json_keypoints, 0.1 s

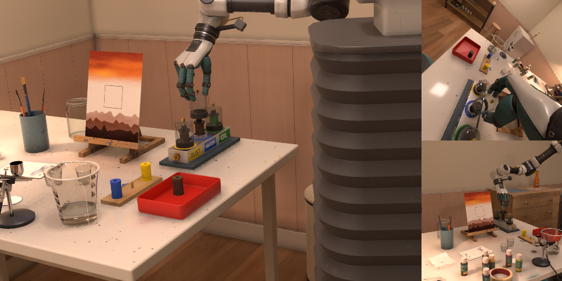R 422 -457 895, 0 0 -100, 59 81 0, 39, tips 15 19 124, 24 73 125, 6 73 125, -10 43 55, -22 42 51. Base. Camera 205 1306 1338, 10 -95 -31, -99 -9 -6
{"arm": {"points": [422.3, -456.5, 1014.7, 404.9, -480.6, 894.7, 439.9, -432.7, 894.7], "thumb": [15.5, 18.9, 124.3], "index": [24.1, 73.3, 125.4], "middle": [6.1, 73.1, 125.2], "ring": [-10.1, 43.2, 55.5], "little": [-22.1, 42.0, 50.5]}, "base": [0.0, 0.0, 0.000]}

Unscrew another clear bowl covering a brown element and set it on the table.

{"arm": {"points": [418.1, -446.5, 1037.7, 402.5, -462.9, 917.8, 433.7, -430.8, 917.7], "thumb": [17.7, 38.8, 119.4], "index": [22.9, 62.4, 123.2], "middle": [6.4, 63.2, 122.2], "ring": [-10.3, 43.5, 55.3], "little": [-21.7, 42.0, 50.5]}}
